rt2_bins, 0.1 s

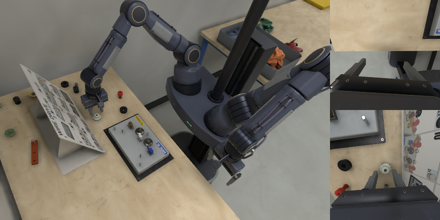R 539 -217 901, 0 0 -100, 100 7 0, 42. L 241 330 994, 0 0 -100, 0 -100 0, 110. Base. Camera 726 474 1791, -43 -48 -77, -84 52 15

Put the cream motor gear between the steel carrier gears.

0 128 128 121 128 128 128 158 128 128 128 128 128 128 0 128 128 128
